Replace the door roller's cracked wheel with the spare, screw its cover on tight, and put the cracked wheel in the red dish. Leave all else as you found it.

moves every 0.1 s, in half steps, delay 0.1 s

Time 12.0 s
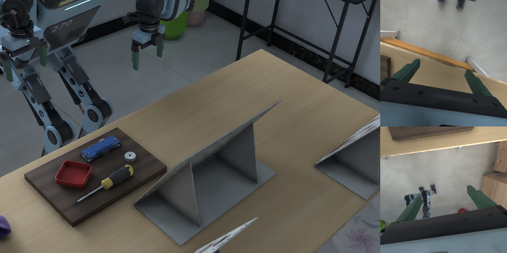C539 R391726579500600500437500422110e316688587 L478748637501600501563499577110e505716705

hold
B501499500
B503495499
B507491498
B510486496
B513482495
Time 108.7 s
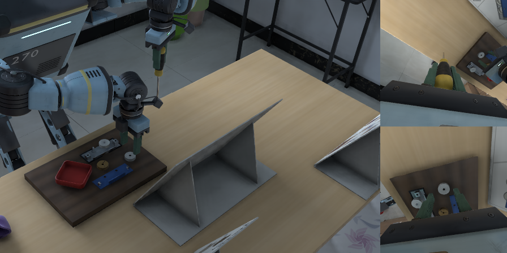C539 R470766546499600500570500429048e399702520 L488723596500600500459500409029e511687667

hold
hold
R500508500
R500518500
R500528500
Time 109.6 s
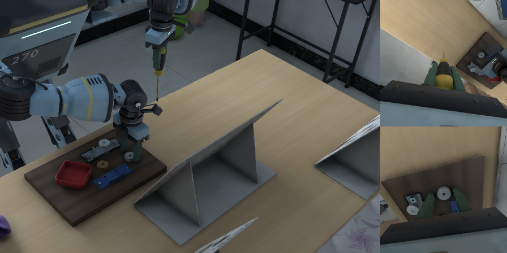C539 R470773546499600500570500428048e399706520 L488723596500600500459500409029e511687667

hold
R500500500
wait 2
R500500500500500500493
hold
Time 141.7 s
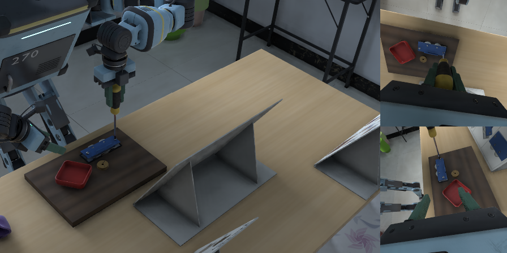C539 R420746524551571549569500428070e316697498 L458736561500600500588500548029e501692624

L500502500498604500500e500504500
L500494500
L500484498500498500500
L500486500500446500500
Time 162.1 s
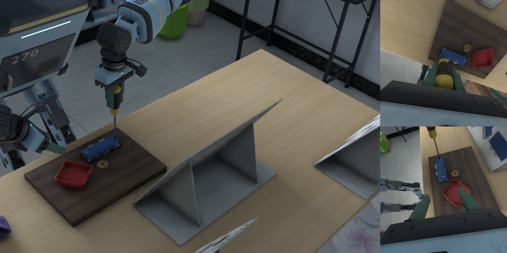C539 R420746524551571549569500428070e316696498 L458737560500600501432501427029e496672626

L502504500498608500500
L502504500500608500500e508518503
L500504500498608500500
L500504500498608498500
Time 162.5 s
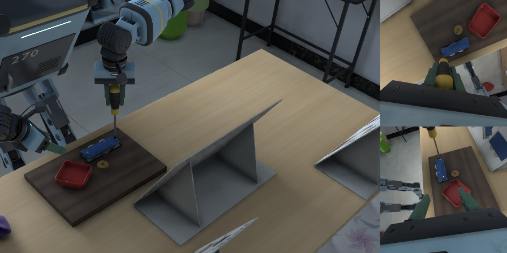C539 R420746524551571549569500428070e316696498 L458737560500600500400500499029e498677625

L500504498498608498500
L502504498500608500500e504518498
L502504498498608500500
L500504500498610500500
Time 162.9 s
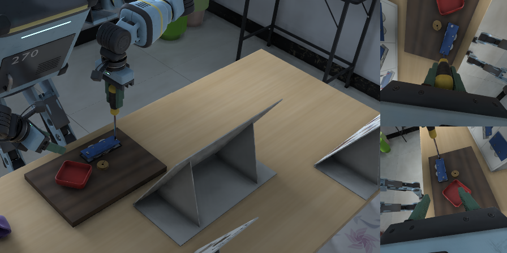C539 R420746524551571549569500428070e316696498 L458737560500600500431500573029e499681625

L500504500498608500500e504514500
L500504500498610500500
L500504498498610500500
L500504498498610500500
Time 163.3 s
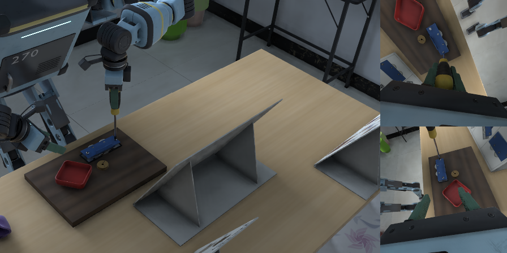C539 R420746524551571549569500428070e316696498 L458737561500600500506500600029e500684625

L500504500498612500500e502512500
L500504500498606500500
L500504500500568500500
hold
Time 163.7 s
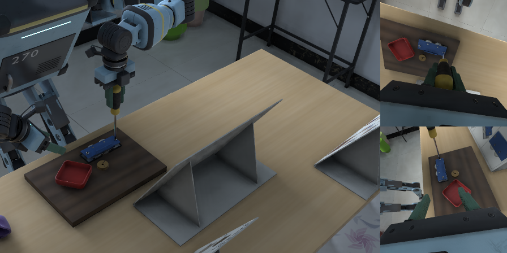C539 R420746524551571549570500428070e316696498 L458737561500600500575500566029e500687625

hold
hold
hold
L500502500498502500500
L500498500498496500500
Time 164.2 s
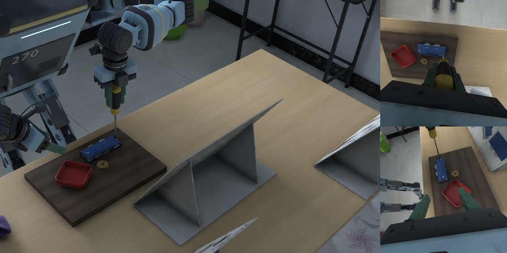C539 R420746524551571549569500428070e316696498 L458737560500600500581500559029e500687625

L500488498500492500500
L498478498500486500500
L494478494500464500500
L489488491500436500500
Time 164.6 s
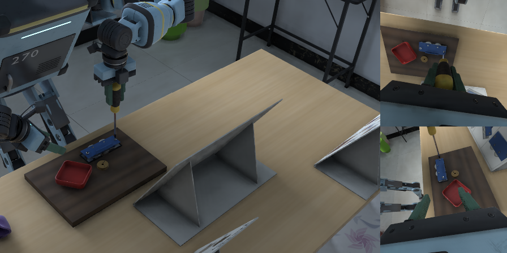C539 R420746524551571549569500428070e316696498 L458734560500600499574501567029e500686625

L483490485500410500500e483476483
L481490481500394500500e479470480
L479490480500388502500e479474480
L479490480500386502500e479478480
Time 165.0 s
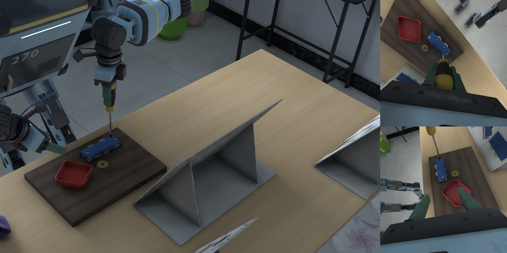C539 R420746524551571549569500428070e316696498 L453731556500600500502500600029e496680620

L479490480500386502500e477476480
L479492480500388500500e477476482
L479496482500388500500e477474484
L479496480500386502500
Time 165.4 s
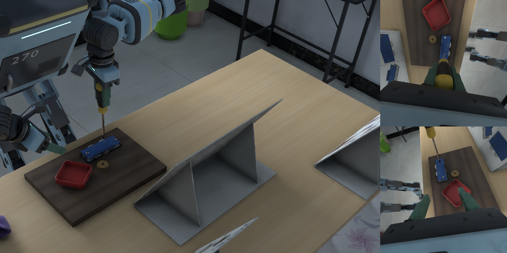C539 R420746524551571549570500428070e316696498 L449730552501600500425501566029e491675616

L479498480500386502500
L479502480500386500500
L479504480500384500500
L479504480500386502500e471476484
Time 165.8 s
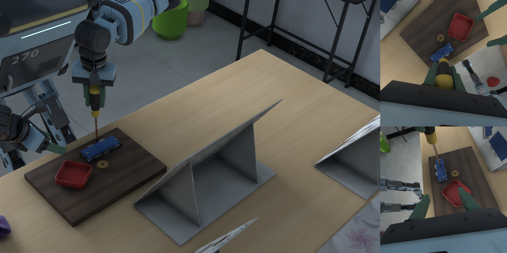C539 R420746524551571549570500428070e316696498 L445730548500600500400500495029e486671613

L479506482502386502500
L481506483500388500500
L483504483500402500500
L487502487500424500500
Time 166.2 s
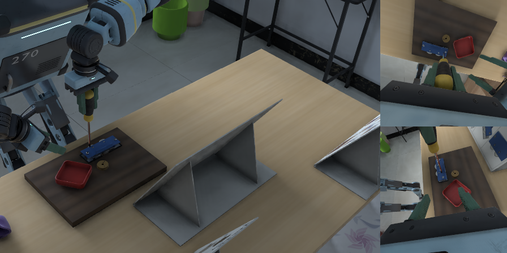C539 R420746524551571549570500428070e316696498 L440731543500600500444500417029e479666609

L492502493500458500500
L498502498500486500500
L500500500
hold
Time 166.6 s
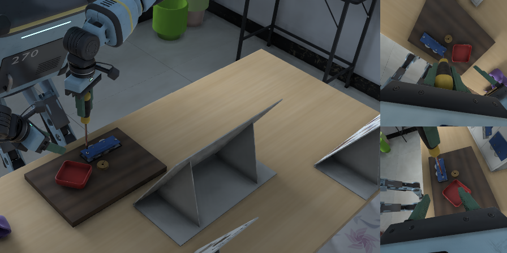C539 R420746524551571549570500428070e316696498 L439732542500600500462500408029e477665608

hold
hold
L502510500
L502520502
L500522502
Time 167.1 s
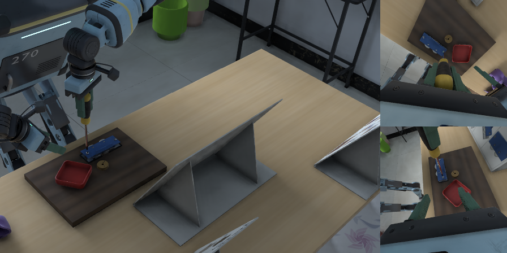C539 R420746524551571549569500428070e316696498 L439733542500600500461500408029e477665608

L500518500500506500500
L500510500500544500500
L500506500500584500500
L500506500500602500500e510522497
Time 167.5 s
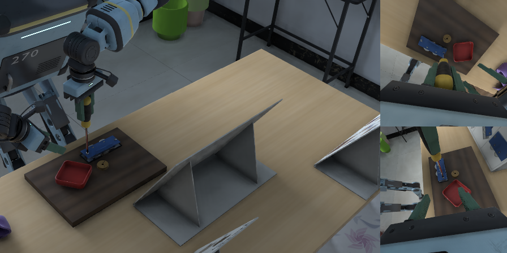C539 R420746524551571549569500428070e316696498 L439735542501600500442500419029e478668607

L500504500500606500500
L500504500500604500500
L500504500500604500500
L500504500500606500500
